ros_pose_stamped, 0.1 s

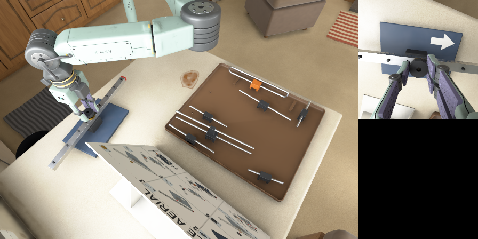R 571 -352 97, 0 -1 -100, -83 55 0, 31. Base. Camera 1043 -150 671, -53 10 -84, 26 97 -4
pose: {position: {x: 0.5711, y: -0.3520, z: 0.0965}, orientation: {x: 0.473, y: -0.881, z: 0.002, w: 0.003}}
gripper: {position: 0.0306}
base: {forward: 0.0000, left: 0.0000, turn_left: 0.000}

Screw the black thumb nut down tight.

pose: {position: {x: 0.5708, y: -0.3500, z: 0.0975}, orientation: {x: 0.256, y: -0.967, z: 0.000, w: -0.003}}
gripper: {position: 0.0198}
base: {forward: -0.0001, left: 0.0001, turn_left: 0.000}
